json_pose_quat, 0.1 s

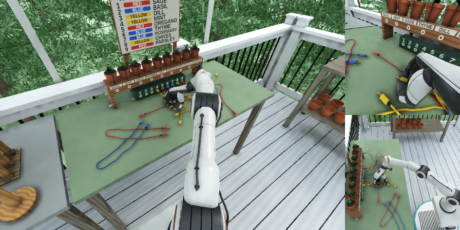R 699 -323 -2, -13 41 -90, 95 31 0, 9, tips 24 45 154, 25 89 156, 9 62 105, -14 57 93, -30 55 85. Base. Head -33 44. Camera 11 110 722, 61 -39 -69, -54 -84 0
{"arm": {"position": [0.699, -0.323, -0.002], "rotation": [0.180, -0.572, -0.789, -0.132], "gripper": 0.009, "thumb": [0.024, 0.045, 0.154], "index": [0.025, 0.089, 0.156], "middle": [0.009, 0.062, 0.105], "ring": [-0.014, 0.057, 0.093], "little": [-0.030, 0.055, 0.085]}, "base": [0.000, 0.000, 0.000], "head": [-0.571, 0.766]}

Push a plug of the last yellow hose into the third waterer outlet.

{"arm": {"position": [0.700, -0.322, 0.001], "rotation": [0.180, -0.573, -0.789, -0.131], "gripper": 0.010, "index": [0.025, 0.089, 0.157], "middle": [0.009, 0.062, 0.106]}}
